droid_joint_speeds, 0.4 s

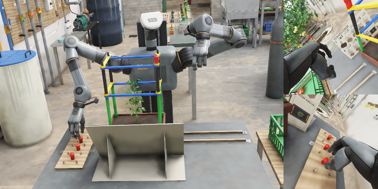R joints 25 122 -61 139 26 -31 97, 455 -384 69, 5 -1 -100, 97 -23 5, 38, tips 17 20 124, 26 74 125, 6 74 124, -13 40 67. L joints 126 111 -83 134 108 -80 42, 439 248 401, 0 1 -100, -98 18 0, 14, tips 17 -25 107, 26 -68 109, 6 -43 75, -13 -40 67. Torso joints 456. Base. Camera 1858 151 910, -91 -12 -40, -9 99 -8

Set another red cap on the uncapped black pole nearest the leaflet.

[-0.01, -0.03, -0.01, -0.01, -0.04, -0.01, 0.02, 0.60, 0.000, 0.002, 0.000, 0.000, 0.000, 0.000, 0.000, 0.000, 0.000, 0.000, 0.000, 0.000, 0.00, 0.00, 0.00, 0.00, 0.00, 0.00, 0.00, 0.85, 0.000, 0.000, 0.000, 0.000, 0.000, 0.000, 0.000, 0.000, 0.000, 0.000, 0.000, 0.000, 0.000, 0.000, 0.000, 0.000]
